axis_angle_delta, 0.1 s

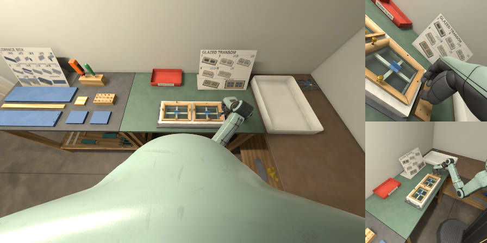R 548 -292 114, 5 -13 -99, 100 1 5, 20, tips 19 37 148, 31 75 150, 8 76 150, -13 48 79. Base. Head 0 62. Camera 95 0 814, 47 0 -88, 0 -100 0

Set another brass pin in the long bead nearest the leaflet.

position: 2.1 -5.3 -1.0; rotation: -0.82 -0.57 0.02 1.8; gripper: 2.0; thumb: 0.0 0.0 0.0; index: 0.0 0.0 0.0; middle: 0.0 0.0 0.0; ring: 0.0 0.0 0.0
base: 0.0 0.0 0.0
